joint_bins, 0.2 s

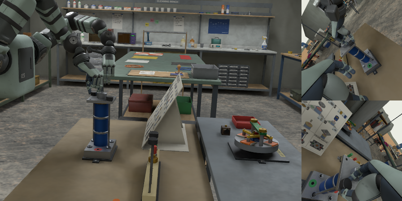R joints 151 -10 62 120 62 -18 55, 397 -12 235, 0 0 -100, 89 -45 0, 10, tips 11 23 104, 12 55 105, 6 37 53, -8 36 47. L joints 145 57 46 120 39 -32 -89, 411 173 251, 0 0 -100, -26 97 0, 52, tips 12 -7 105, 20 -71 105, 5 -71 105, -9 -34 55. Torso joints 709. Base. Camera 677 -1355 502, -4 98 -21, 100 5 4

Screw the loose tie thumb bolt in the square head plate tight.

122 123 131 117 142 114 141 0 129 128 128 128 129 129 128 128 128 128 128 128 128 128 128 129 128 128 128 164 128 128 128 128 128 128 128 128 128 128 128 128 128 128 128 128
